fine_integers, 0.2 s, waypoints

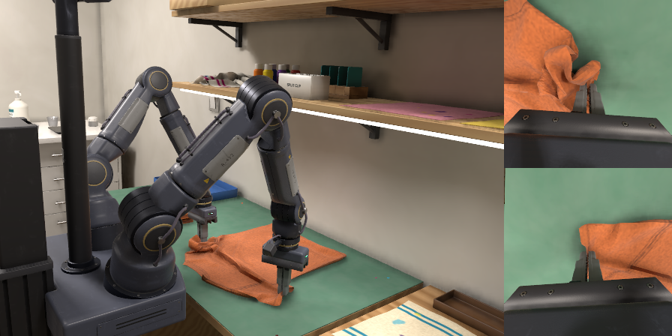R 409 -242 27, 0 0 -100, -46 89 0, 2. L 400 152 17, 0 -8 -100, 1 100 -8, 4. Base. Camera -308 -1040 615, 58 78 -24, 80 -59 4
40853,-24207,2667,-7393,30515,-37,242,40017,15232,1721,-124,-31388,1270,395,0,0,0

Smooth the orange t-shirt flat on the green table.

40832,-24204,2673,-7408,30508,-36,0,40040,15408,2163,-119,-31323,977,563,12,-1,0
